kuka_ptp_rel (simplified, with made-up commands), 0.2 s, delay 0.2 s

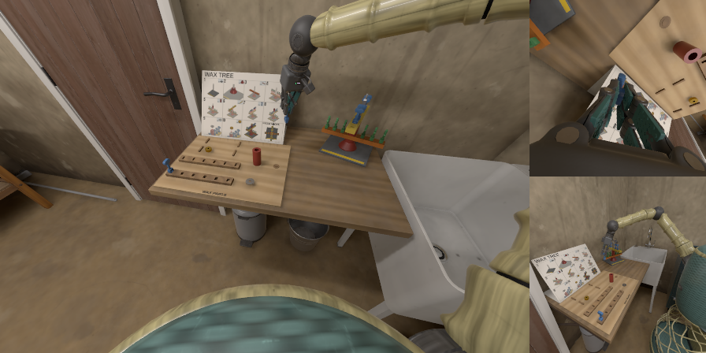R joints 142 31 46 100 -61 -59 37, 798 -128 205, 33 8 -94, -25 97 0, 9. Torso joints 464. Base. Camera 133 -5 477, 72 -4 -69, -6 -100 0

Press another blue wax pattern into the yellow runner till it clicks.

PTP_REL {A1 -0.87, A2 2.84, A3 0.43, A4 -3.20, A5 0.32, A6 -2.45, A7 -7.18}
GRIP(0.1)
SET_torso({t1 1.0})
